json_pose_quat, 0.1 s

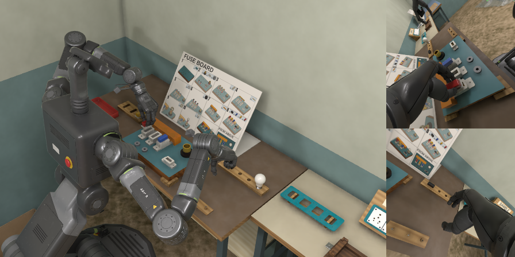R 358 -417 171, 0 1 -100, 100 -1 0, 49, tips 15 14 124, 24 79 126, 6 79 126, -10 40 66, -21 39 60. L 371 71 112, -1 0 -100, -1 100 0, 15, tips 15 -30 124, 24 -59 126, 7 -61 125, -10 -42 56, -22 -42 51. Base. Camera -507 -1193 1272, 53 58 -62, 74 -67 1
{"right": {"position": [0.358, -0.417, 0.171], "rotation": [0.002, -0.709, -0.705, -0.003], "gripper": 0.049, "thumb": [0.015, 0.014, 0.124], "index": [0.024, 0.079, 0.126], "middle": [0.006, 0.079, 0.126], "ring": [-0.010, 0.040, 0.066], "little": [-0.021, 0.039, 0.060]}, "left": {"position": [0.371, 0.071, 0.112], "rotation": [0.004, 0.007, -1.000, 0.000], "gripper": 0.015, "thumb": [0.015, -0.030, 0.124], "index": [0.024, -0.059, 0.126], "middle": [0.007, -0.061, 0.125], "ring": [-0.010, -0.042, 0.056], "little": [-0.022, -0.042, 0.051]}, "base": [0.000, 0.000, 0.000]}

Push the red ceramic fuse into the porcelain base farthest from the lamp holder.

{"right": {"rotation": [0.001, -0.709, -0.705, -0.002], "index": [0.024, 0.078, 0.126], "ring": [-0.010, 0.040, 0.065]}, "left": {"position": [0.371, 0.068, 0.108], "rotation": [0.022, 0.025, -0.999, 0.000], "gripper": 0.000, "thumb": [0.018, -0.051, 0.117], "index": [0.022, -0.047, 0.122], "middle": [0.006, -0.051, 0.121], "ring": [-0.011, -0.042, 0.057], "little": [-0.021, -0.041, 0.052]}}
